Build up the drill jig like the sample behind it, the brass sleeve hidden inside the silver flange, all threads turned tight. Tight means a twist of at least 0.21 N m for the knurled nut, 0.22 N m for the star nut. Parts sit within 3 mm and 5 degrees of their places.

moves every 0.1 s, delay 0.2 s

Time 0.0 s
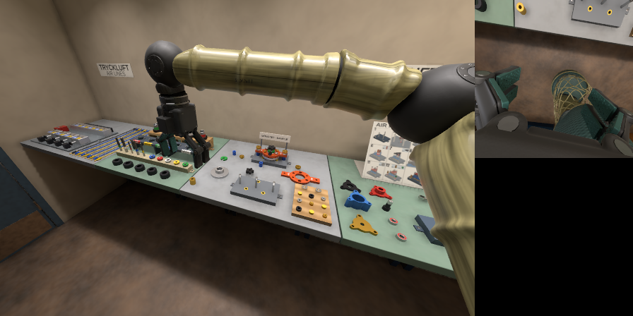C530 R461558350500600500587500451112e575514315 E530531

hold
B501500504
B502500514
B504500529
R498500500 B507500543
B509500554
B510501564
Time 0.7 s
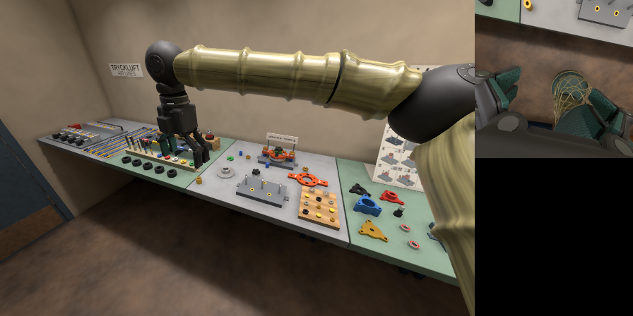C530 R461557350500600500587500451112e576514313 E530531

R499500500 B511501571
B512501574
B512501574
B511501571
B511501566
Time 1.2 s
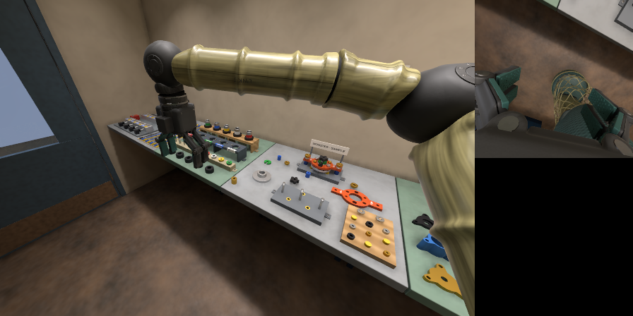C530 R460558350500600500587500451112e577513312 E530531

B510501558
B508500547
R501500499 B505500534
B503500520
hold
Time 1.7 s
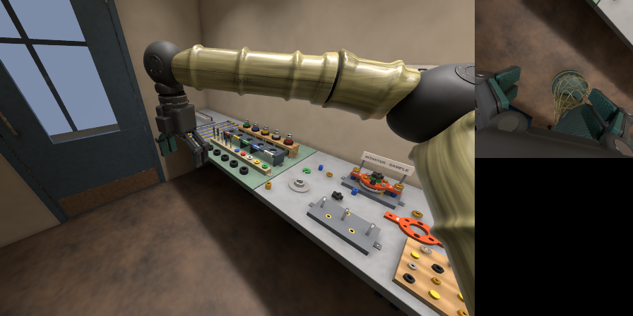C530 R460558350500600500587500451112e575513313 E530531

R502500501
hold
hold
hold
E494500
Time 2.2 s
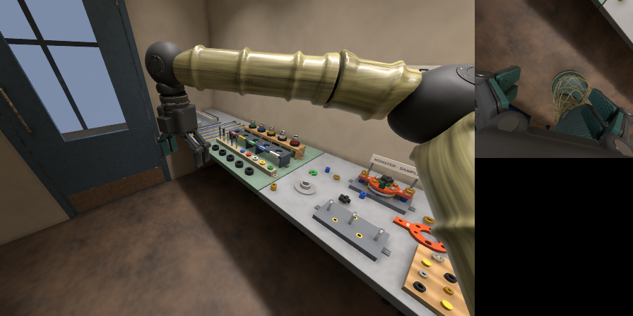C530 R461558350500600500587500451112e575514315 E530531

E473500
E442500
E412500
E396500
E402500
E429500
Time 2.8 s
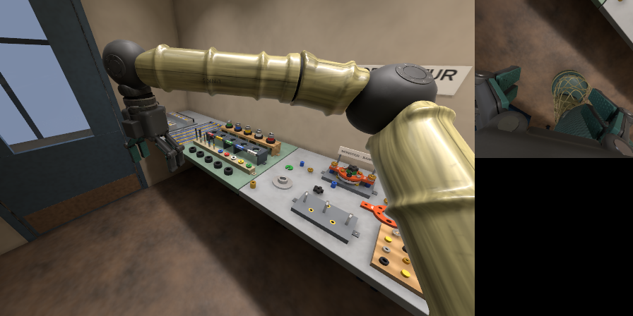C530 R438558341500600500595500469112e557514328 E519531

hold
hold
hold
hold
hold
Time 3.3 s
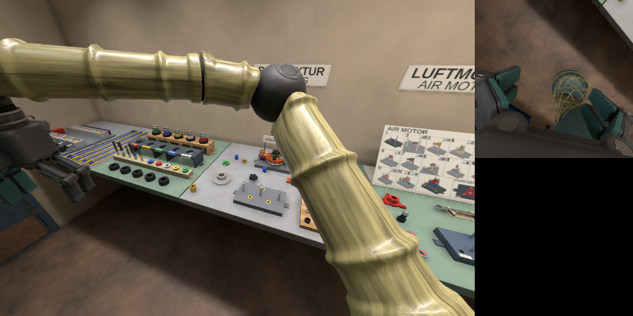C530 R402558312500600500600500504112e518514342 E498531

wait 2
R500500500
R499501502501501501500
R499503505502502502500
R498505509504502503500
R497508513506503504500e506495499
R496509516507504505500e508493498
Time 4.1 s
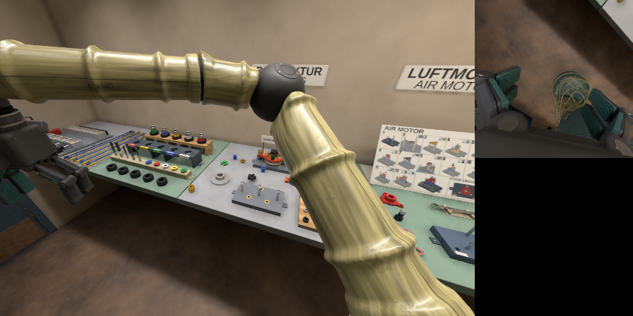C530 R401558313498600502600502503112e518513342 E498531

R496510520508504506500e510492498
R496511523509504508500e513492498
R496511527511504509500e515491498
R497511530512504510500e517490498
R497510531512503512500e519489498
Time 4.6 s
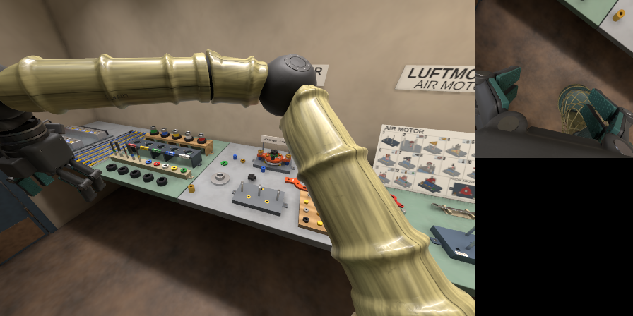C530 R399564324487598517599514497112e523510341 E498531

R498509533513502513500e521488497
R500508534514501513500e522487495
R502507534514500513500e523487495
R504506533513498514500e525486494
R507505531512496514500e527486493
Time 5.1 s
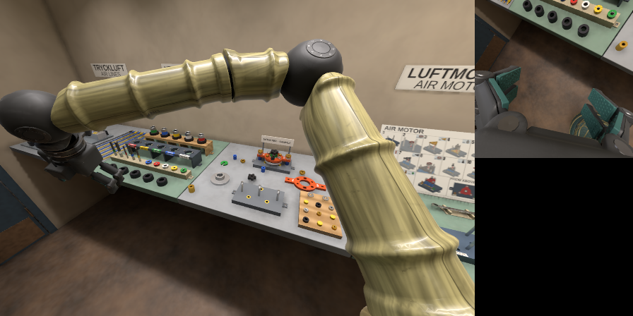C530 R398569341468586540594535499112e532504340 E498531

R509504528512494513500e528486492
R512504526511493513500e528486491
R515504525509493513500e529485489
R519504523506492511500e529485488
R522504522504492510500e528485487
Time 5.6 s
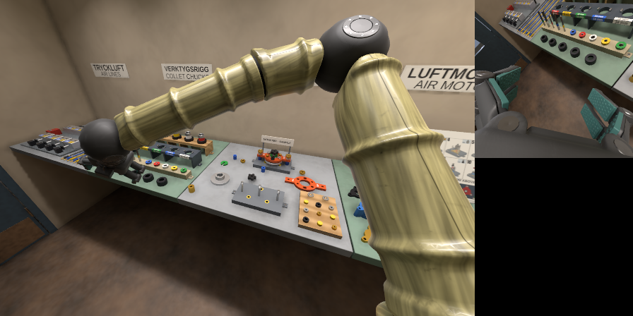C530 R402572357445565552581556516112e546497336 E498531

R526505523503492509500e527485486
R530507523501493507500e526486485
R535508524498494505500e525486484
R540510523496494503500e525485482
R546511521495494500500e524485481
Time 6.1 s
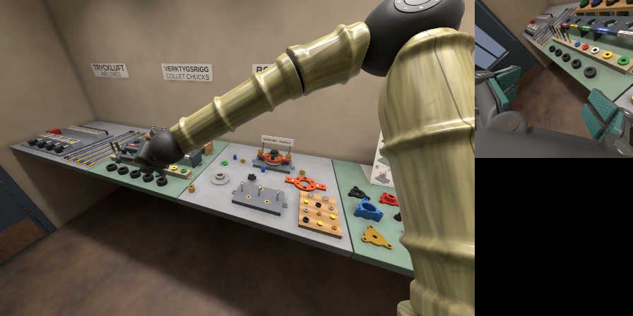C530 R416575370428552546568567530112e561490330 E498531

R552514519493495498500e523485480
R557516517492497495500e523485479
R562518514491498492500e521486478
R566519512490499491500
R574522511489500488500e520487476
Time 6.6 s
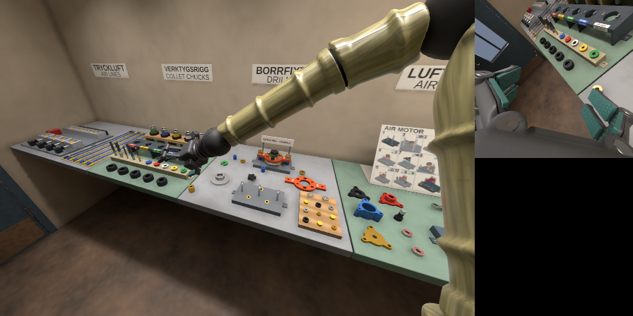C530 R443583380426558533566569528112e576484321 E498531

R577521509489502487500e519488477
R578520506488504486500e517489477
R579519503488505485500e516490478
R580518501489506484500e515491479
R580517499490508484500e514492481
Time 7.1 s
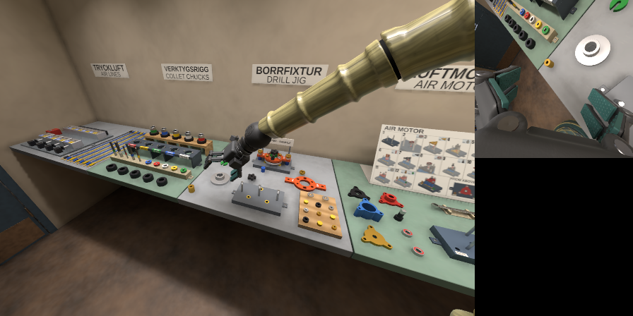C530 R483594385441578521580558513112e589479310 E498531

R578516496490509484500e513493482
R575513494490509484500e511494483
R571510493491509484500e509495484
R567508493492509485500e508496485
R562506492493509486500e508496487
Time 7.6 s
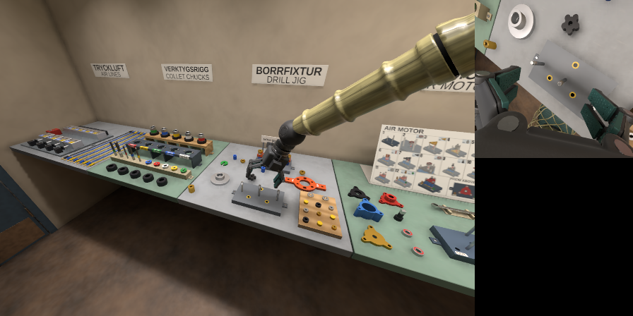C530 R526603383467594512593534491112e600476300 E498531

R556505491494508487500e507496489
R549504491495508488500e505497490
R542502492496507490500e504498492
R535501493496506492500e503498493
R528501494497504493500e501498495
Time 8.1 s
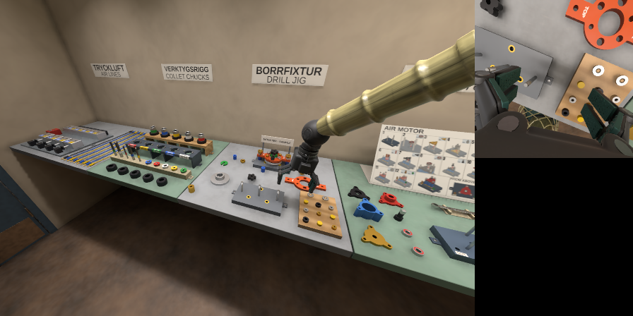C530 R560606378491600503595509471112e608475291 E498531

R520500496498503494500e500498497
R512499498499502496500e499498498
R505499499e498499499
Re498500500
hold
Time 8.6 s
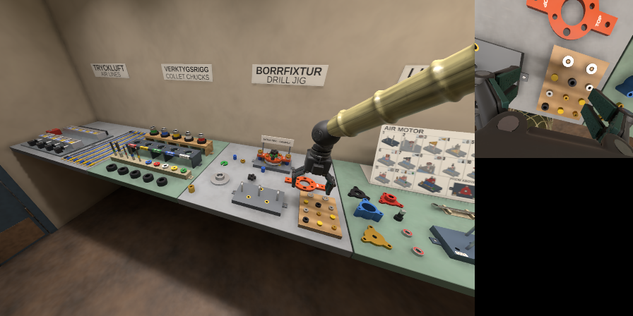C530 R570606376500600500594500466112e609475289 E498531

hold
R499500500
hold
hold
R499500500
R498500500
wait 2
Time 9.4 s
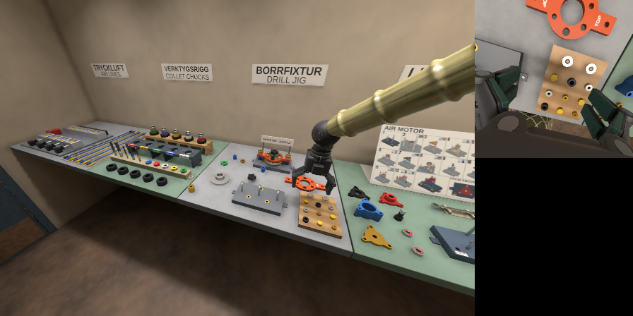C530 R570606376500600500594500466112e608475289 E498531

hold
R500505500500500500460
R500511500500500500460
R500515499500500500460
R500515499500500500460
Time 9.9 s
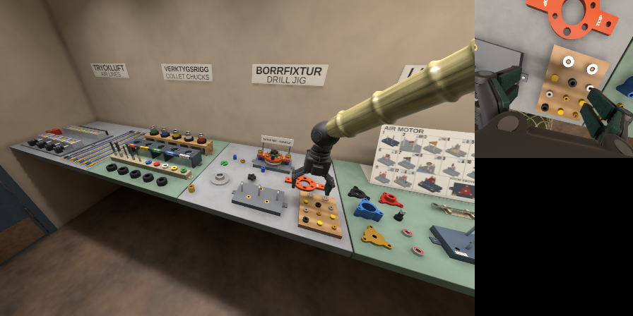C530 R570608376500600500594500466103e608475290 E498531

R500514499500500500460
R500514499500500500470e500505509
R500515500e500505509
R500515500e499505510
R500514499e498504509
